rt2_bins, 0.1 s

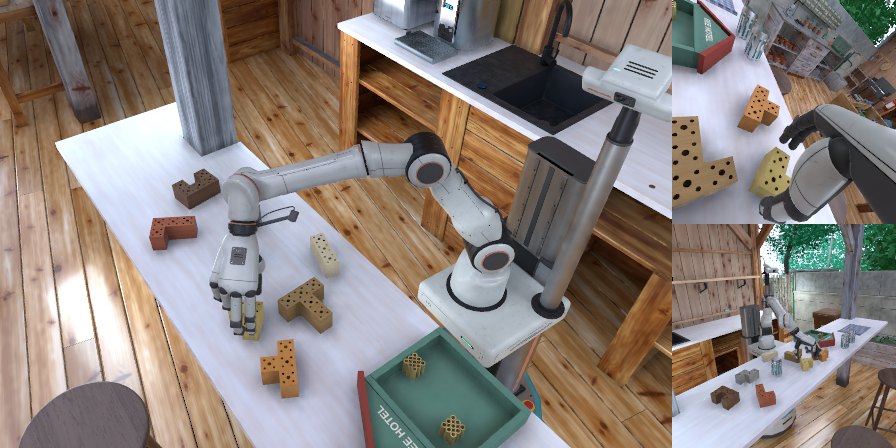R 675 -168 77, 0 0 -100, 63 77 0, 97, tips 22 7 177, 34 126 178, 9 125 178, -14 57 94, -30 55 85. Base. Camera 968 629 1133, -41 -61 -69, -84 55 1

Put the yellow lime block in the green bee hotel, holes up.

0 128 128 124 128 128 128 95 128 128 128 128 128 128 128 128 128 128 128 128 128 128 128 128 128 128
